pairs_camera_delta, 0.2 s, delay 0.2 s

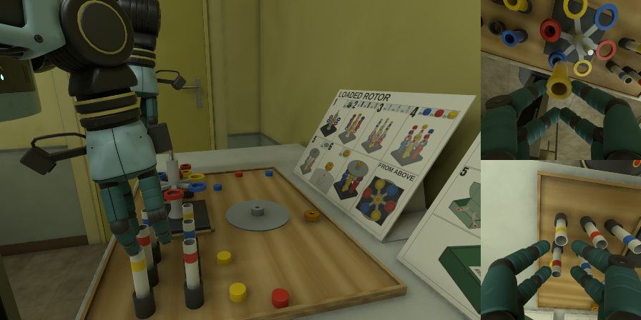R -114 86 333, 16 93 32, -34 -26 91, 24, tips 19 -20 131, 19 20 131, -19 20 131, -19 -20 131. L -205 -48 543, -10 97 22, 49 24 -84, 23, tips 19 18 131, 19 -22 131, -19 -6 128, -19 5 128. Base. Camera 301, -3 -96 -28

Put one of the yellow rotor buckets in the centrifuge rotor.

R: position x=+0 y=+0 z=+0 grip=+1 thumb thumb_x=+0 thumb_y=+0 thumb_z=+0 index index_x=+0 index_y=+0 index_z=+0 middle middle_x=+0 middle_y=+0 middle_z=+0 ring ring_x=+0 ring_y=+0 ring_z=+0 | L: position x=+11 y=+29 z=-42 rotation rx=-0.8 ry=-12.6 rz=-4.4 grip=-15 thumb thumb_x=+0 thumb_y=-14 thumb_z=-5 index index_x=+0 index_y=+23 index_z=-9 middle middle_x=+0 middle_y=+9 middle_z=-5 ring ring_x=+0 ring_y=-9 ring_z=-6
